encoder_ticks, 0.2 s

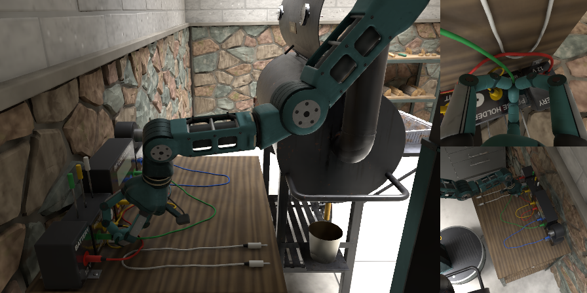R joints -3 33 54 -19 -78 -33, 665 16 918, 64 16 -75, 49 67 56, 6, tips 0 -13 135, 11 6 135, -7 4 134. Torso joints 814. Base. Camera 493 626 1354, -8 -93 -37, -100 9 -2
2012,2419,2668,1835,1159,1671,6,0,-13,135,11,6,135,-7,4,134,814,0,0,2048

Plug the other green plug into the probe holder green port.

2013,2419,2666,1835,1161,1672,18,0,-19,136,15,9,137,-14,8,136,814,0,0,2048
